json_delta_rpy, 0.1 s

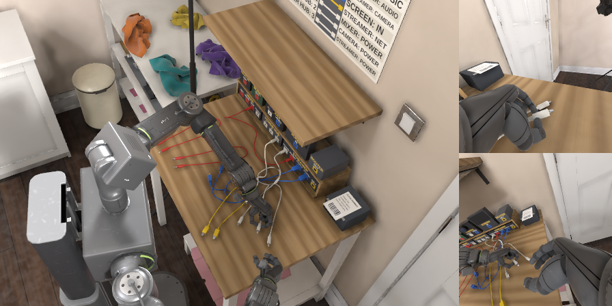R 429 -125 192, -21 86 -47, 91 0 -41, 23, tips 12 22 105, 20 57 105, 5 57 106, -8 34 56, -18 33 50. L 489 54 36, -22 -44 -87, -90 44 0, 2, tips 14 -28 90, 16 -47 91, 5 -38 53, -9 -35 47, -18 -35 43. Base. Camera 160 -640 1395, 17 60 -78, 97 -23 4

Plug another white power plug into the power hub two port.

{"left": {"position": {"x": 1.9, "y": 9.1, "z": 4.9}, "rotation": {"roll": 0.3, "pitch": 0.4, "yaw": 2.8}, "grip": 0.01, "index": {"index_x": 0.3, "index_y": 1.2, "index_z": -0.1}, "ring": {"ring_x": -0.3, "ring_y": -1.2, "ring_z": -1.2}}}
